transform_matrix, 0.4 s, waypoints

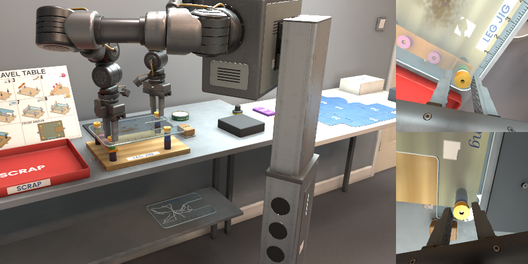R 460 -64 958, 0 0 -100, 98 -17 0, 32. L 442 230 958, 1 0 -100, -97 24 -1, 31. Base. Camera -404 1159 1453, 45 -82 -36, -87 -49 2
right matrix: 0.174 0.985 0.002 0.460 0.985 -0.174 -0.004 -0.064 -0.003 0.003 -1.000 0.958; gripper: 0.032
left matrix: -0.239 -0.971 0.005 0.442 -0.971 0.239 -0.003 0.230 0.002 -0.006 -1.000 0.958; gripper: 0.031
base: 0.000 0.000 0.000

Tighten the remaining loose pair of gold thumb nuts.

right matrix: -0.726 0.688 0.003 0.460 0.688 0.726 0.000 -0.064 -0.002 0.002 -1.000 0.957
left matrix: 0.680 -0.733 0.005 0.441 -0.733 -0.680 0.002 0.231 0.002 -0.005 -1.000 0.957
